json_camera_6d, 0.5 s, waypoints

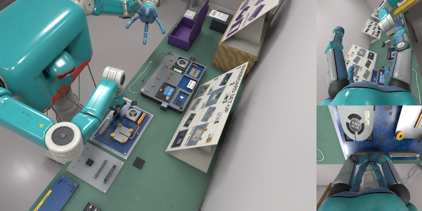R -186 13 955, -10 55 83, -94 21 -26, 2, tips 0 -7 122, 7 0 123, 0 8 123, -8 0 123. L -51 -312 856, -7 87 -49, -99 -12 -7, 126, tips 0 73 123, 73 0 123, 0 -73 123, -73 0 123. Base. Camera 866, 8 -54 -84
{"right": {"position": [-0.186, 0.013, 0.955], "rotation": [0.317, 0.807, -0.498, -0.943, 0.210, -0.259], "gripper": 0.002, "thumb": [0.000, -0.007, 0.122], "index": [0.007, 0.000, 0.123], "middle": [0.000, 0.008, 0.123], "ring": [-0.008, 0.000, 0.123]}, "left": {"position": [-0.051, -0.312, 0.856], "rotation": [0.117, -0.477, -0.871, -0.990, -0.122, -0.067], "gripper": 0.126, "thumb": [0.000, 0.073, 0.123], "index": [0.073, 0.000, 0.123], "middle": [0.000, -0.073, 0.123], "ring": [-0.073, 0.000, 0.123]}, "base": [0.000, 0.000, 0.000]}

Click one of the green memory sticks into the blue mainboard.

{"right": {"position": [-0.188, 0.020, 0.965], "rotation": [0.318, 0.808, -0.496, -0.942, 0.211, -0.260], "gripper": 0.000, "thumb": [0.000, 0.013, 0.107], "index": [-0.024, 0.001, 0.094], "middle": [-0.001, -0.023, 0.096], "ring": [0.023, 0.001, 0.096]}, "left": {"position": [-0.051, -0.312, 0.856], "rotation": [0.117, -0.478, -0.871, -0.990, -0.121, -0.066], "gripper": 0.126, "thumb": [0.000, 0.073, 0.123], "index": [0.073, 0.000, 0.123], "middle": [0.000, -0.073, 0.123], "ring": [-0.073, 0.000, 0.123]}, "base": [0.000, 0.000, 0.000]}
